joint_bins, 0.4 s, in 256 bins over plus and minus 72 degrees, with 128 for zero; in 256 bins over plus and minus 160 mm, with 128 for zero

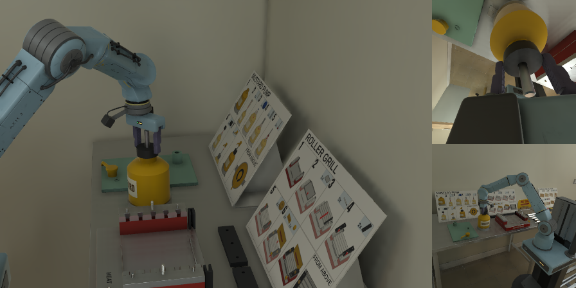R joints 73 39 35 88 -45 72 -5, 413 -432 179, 0 0 -100, -73 -69 0, 56. Torso joints 533. Base. Camera -1010 -370 784, 90 -17 -39, -18 -98 1

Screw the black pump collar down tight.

118 129 110 119 140 129 195 186 128 128 128 128
